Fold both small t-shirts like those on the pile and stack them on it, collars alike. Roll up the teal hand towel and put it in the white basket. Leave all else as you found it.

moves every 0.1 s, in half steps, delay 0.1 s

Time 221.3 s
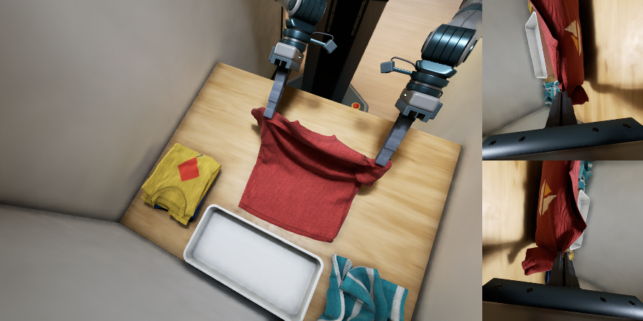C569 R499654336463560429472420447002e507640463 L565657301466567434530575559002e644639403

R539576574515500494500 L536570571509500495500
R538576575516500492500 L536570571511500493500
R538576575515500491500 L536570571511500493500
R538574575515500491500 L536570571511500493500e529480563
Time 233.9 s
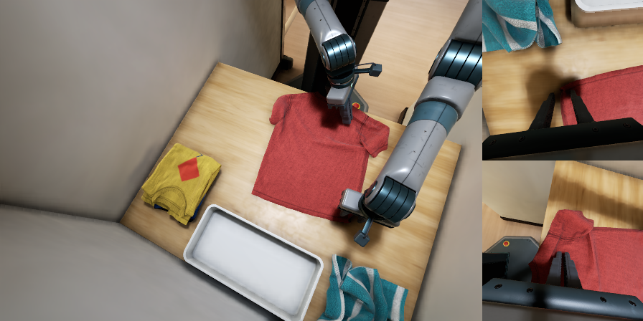C569 R564697351530592476455492411007e527639450 L556699274500600500408500539040e603625344

R499516502 L500510500
R499512502 L502508501
hold
R499504502500500500497
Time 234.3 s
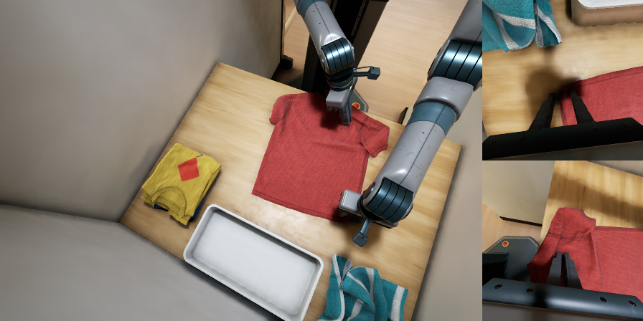C569 R564700351530592476455492411007e527639450 L556701274500600500408500539040e602625344

hold
R499504502500500500506
hold
hold
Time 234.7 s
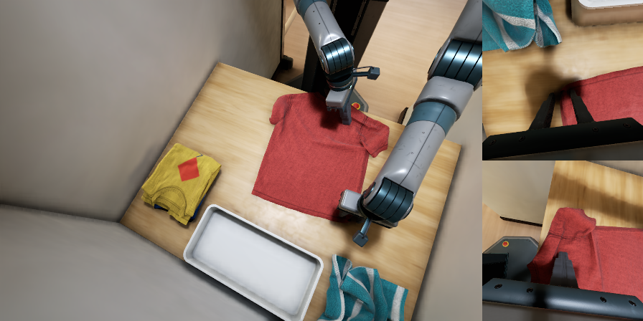C569 R564700351530592476455492411000e527640450 L556701274500600500408500539040e602625344

hold
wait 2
L500500503500500500495
hold
hold
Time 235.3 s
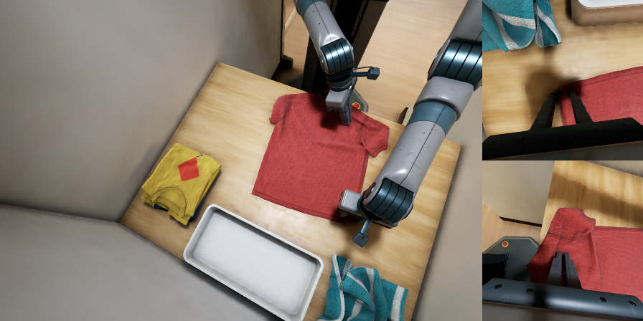C569 R564700351530592476455492411006e527640450 L555701274500600500408500539035e602625344

hold
L502500501498500499494
hold
hold
hold
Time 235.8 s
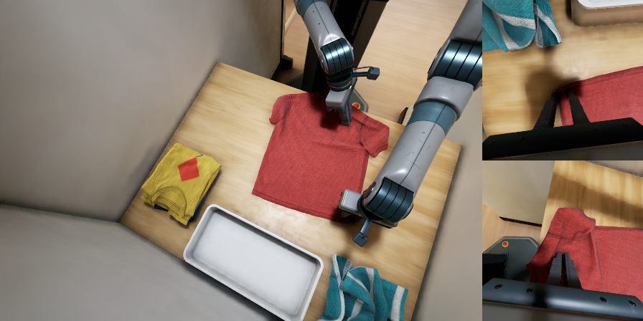C569 R564700351530592476455492411006e527640450 L555701274500600500408500539029e603625344

L502502501500500500494
hold
L502500501500500500493
hold
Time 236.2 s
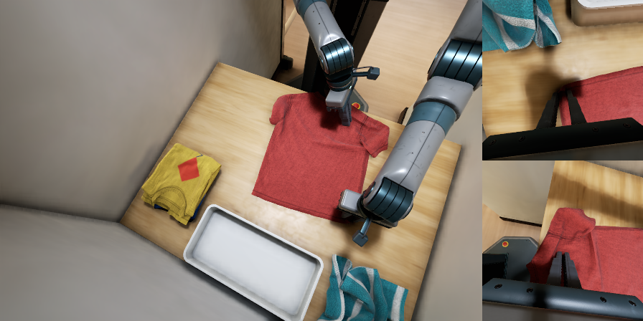C569 R564700351530592476455492411006e527640450 L555701274500600500408500539023e603625344

L502500501501500498495
hold
L500502503500500500496
hold
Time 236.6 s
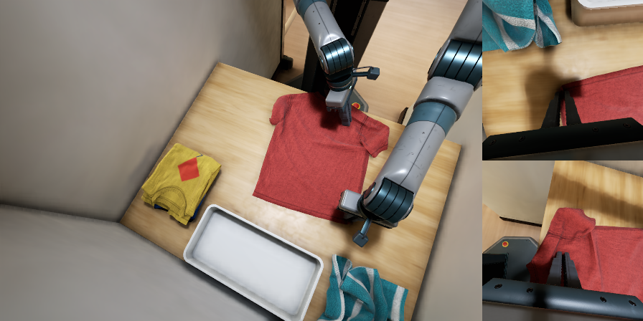C569 R564700351530592476455492411006e527640450 L555701274500600500408500539011e602625344

L500502503500500500495
hold
hold
hold
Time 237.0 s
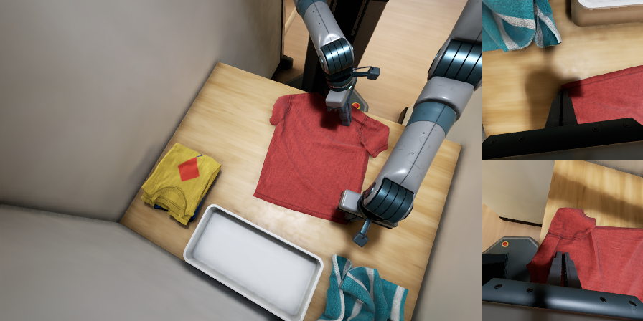C569 R564700351530592476455492411006e527640450 L555701274500600500408500539003e602625344

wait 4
L502498501
L500494500
L500492497
L498490496
L495490493
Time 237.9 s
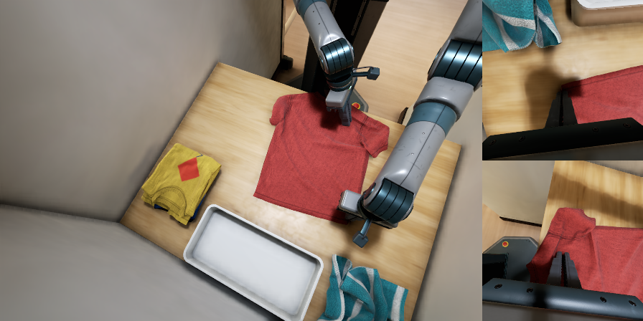C569 R564700351530592476455492411006e527640450 L555701273500600501408500539003e602625344

L491492493498502499500
L483494492498504499500
L479496491498506499500
L473496489500508500500
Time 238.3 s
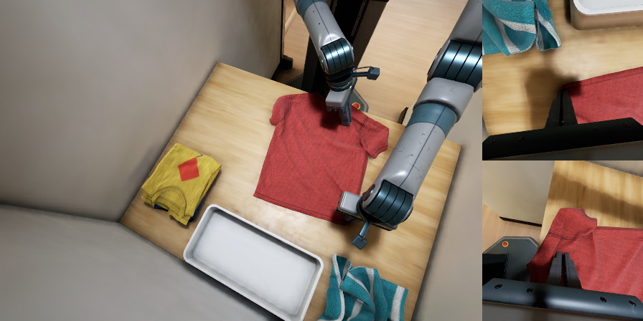C569 R564700351530592476455492411006e527640450 L554700272500600500408500540003e601624343

L471496488500508500500
L470498489500510500500
L469496488499510502500
L471498492499510502500
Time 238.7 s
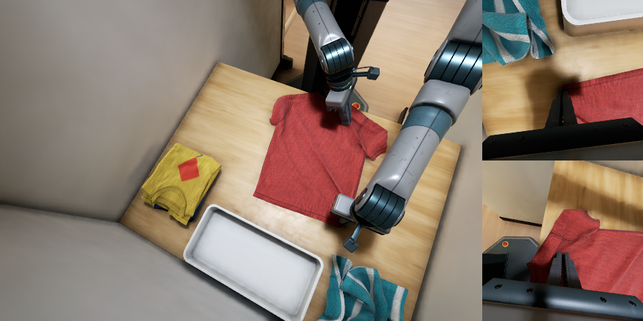C569 R564700351530592476455492411006e527640450 L550699270500600500410500544003e598621340

L473498492
L479498494500506500500
L485498496
L491498498
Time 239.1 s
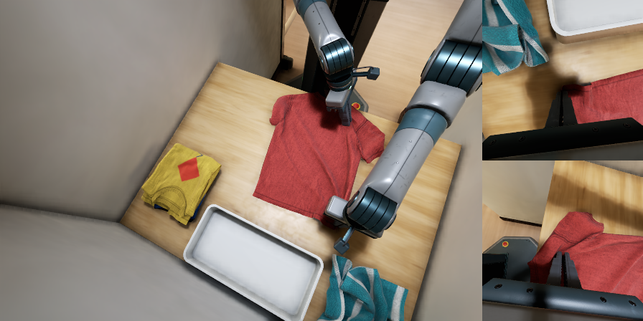C569 R564700351530592476455492411006e527640450 L546699269500600500412500547003e594619338

hold
hold
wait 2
R496494505
R492484507
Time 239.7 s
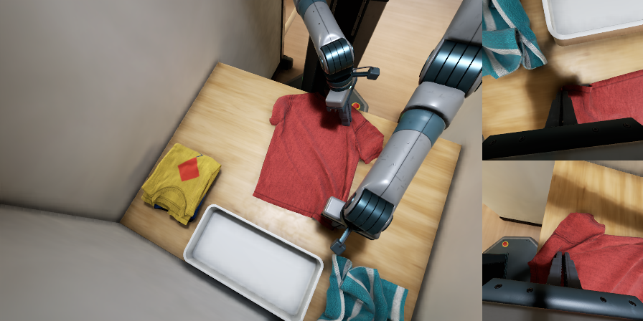C569 R564700351530592476455492411006e527640450 L545699268500600500413500549003e593618337

R487466510
R483452512
R480448512
R477456513
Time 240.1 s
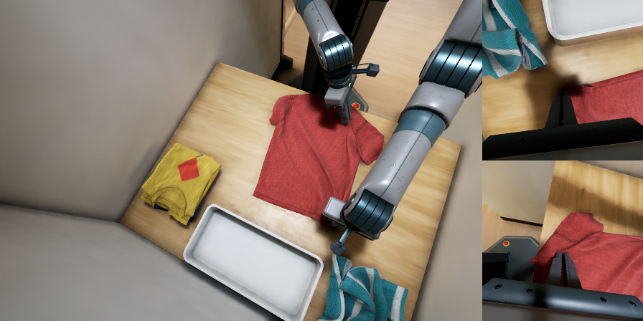C569 R562697351530592476455492411006e526640451 L545699268500600500413500549003e593618337

R474470510502502501500e498500506 L499498502
R469484507502506501500
R463492499504510501500
R457498490507514501503
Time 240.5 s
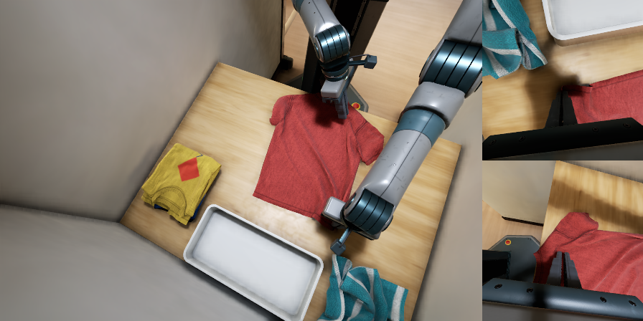C569 R558690353530592476454492412006e525640452 L545699268500600500413500548003e593618337

R449500478510520500500
R441502469513526500503
R434502461514532498500
R427502453516536500504e472508435
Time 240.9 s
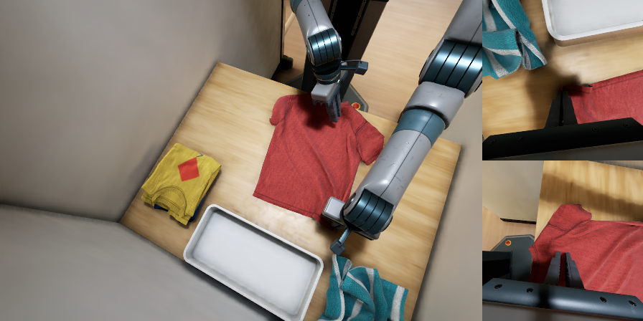C569 R552690351528593477448495415012e525640449 L545699268500600500413500548003e593618337

R422502447517540501500e470508425
R417502440519544502503
R415502436519546502500e481502411
R417502435519548502500e467500409
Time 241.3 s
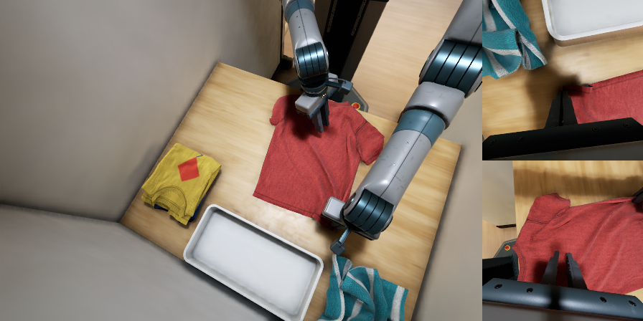C569 R540691342523595481430503428019e522641439 L545699268500600500413500548003e593618337

R418502433519548502500e465498409
R418502433518548504506e467494409
R416502432516548502500e460490408
R419502432515548504503e459488410
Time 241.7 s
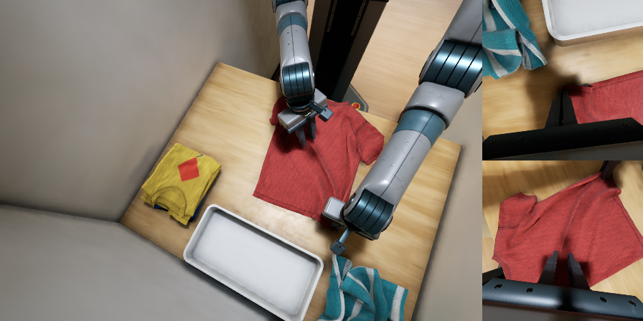C569 R527692332518597485415508449025e517641426 L545699268500600500413500548003e593618337

R419502432515548504500
R419502432513550505503
R419500432513550505500e474476406
R422500431513550505503e459472410
